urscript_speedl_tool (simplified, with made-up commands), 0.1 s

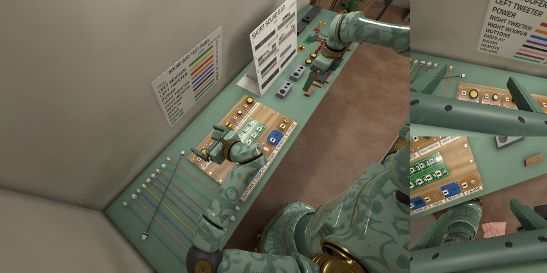R 401 563 557, 0 100 0, 72 0 69, 110. L -36 591 320, -63 51 58, 66 -3 75, 110. Base. Camera 869, -6 87 49, 100 6 0

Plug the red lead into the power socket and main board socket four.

right: speedl(in_tool([0.000, 0.000, 0.000, 0.00, 0.00, 0.00]), a=5)
right: rq_move(0)
left: speedl(in_tool([-0.025, -0.044, -0.009, 0.08, -0.16, 0.05]), a=5)
left: rq_move(0)
set_base([0.000, 0.000, 0.00])
